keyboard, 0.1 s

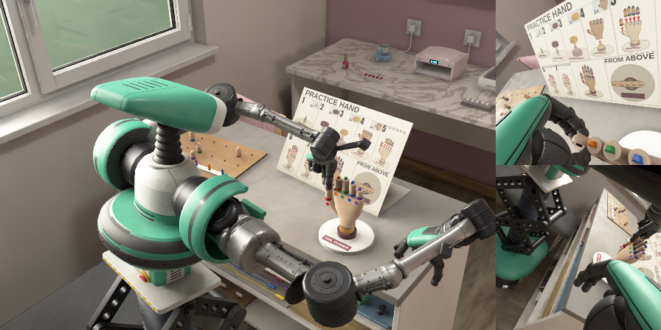R 336 861 913, 1 100 1, -70 0 71, 65, tips 15 7 124, 24 87 126, 7 87 125, -10 41 66, -21 39 60. L 186 871 1302, 6 100 2, -1 2 -100, 12, tips 14 -31 124, 23 -59 125, 6 -57 125, -10 -43 56, -22 -42 51. Base. Camera 1037, -3 52 85, 100 5 0

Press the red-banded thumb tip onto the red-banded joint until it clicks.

L> f2 x11
